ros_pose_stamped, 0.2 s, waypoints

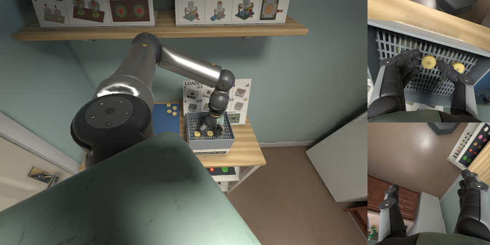R 490 -272 459, 0 0 -100, 0 100 0, 126, tips 0 -75 145, 23 74 147, 0 74 147, -23 74 147. L 433 339 166, 0 0 -100, -94 33 0, 38, tips 0 28 145, 23 -26 146, 0 -27 147, -23 -26 146. Base. Head 58 52. Camera 95 64 783, 33 52 -79, 85 -53 0
right_pose: {position: {x: 0.4895, y: -0.2722, z: 0.4591}, orientation: {x: 0.000, y: -1.000, z: 0.000, w: 0.001}}
right_gripper: {position: 0.1261}
right_thumb: {thumb_x: 0.0000, thumb_y: -0.0753, thumb_z: 0.1451}
right_index: {index_x: 0.0230, index_y: 0.0736, index_z: 0.1467}
right_middle: {middle_x: 0.0000, middle_y: 0.0736, middle_z: 0.1467}
right_ring: {ring_x: -0.0230, ring_y: 0.0736, ring_z: 0.1467}
left_pose: {position: {x: 0.4326, y: 0.3395, z: 0.1658}, orientation: {x: -0.577, y: 0.817, z: 0.000, w: 0.001}}
left_gripper: {position: 0.0377}
left_thumb: {thumb_x: 0.0000, thumb_y: 0.0281, thumb_z: 0.1448}
left_index: {index_x: 0.0230, index_y: -0.0260, index_z: 0.1460}
left_middle: {middle_x: 0.0000, middle_y: -0.0273, middle_z: 0.1470}
left_ring: {ring_x: -0.0230, ring_y: -0.0262, ring_z: 0.1463}
base: {forward: 0.0000, left: 0.0000, turn_left: 0.000}
head: {pan: 1.008, tilt: 0.910}

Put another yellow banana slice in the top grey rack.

right_pose: {position: {x: 0.4895, y: -0.2723, z: 0.4591}, orientation: {x: 0.000, y: -1.000, z: 0.000, w: 0.001}}
left_pose: {position: {x: 0.4316, y: 0.3402, z: 0.1669}, orientation: {x: -0.577, y: 0.817, z: 0.000, w: 0.001}}
left_gripper: {position: 0.0386}
left_thumb: {thumb_x: 0.0000, thumb_y: 0.0287, thumb_z: 0.1447}
left_index: {index_x: 0.0230, index_y: -0.0272, index_z: 0.1468}
left_middle: {middle_x: 0.0000, middle_y: -0.0278, middle_z: 0.1470}
left_ring: {ring_x: -0.0230, ring_y: -0.0271, ring_z: 0.1466}
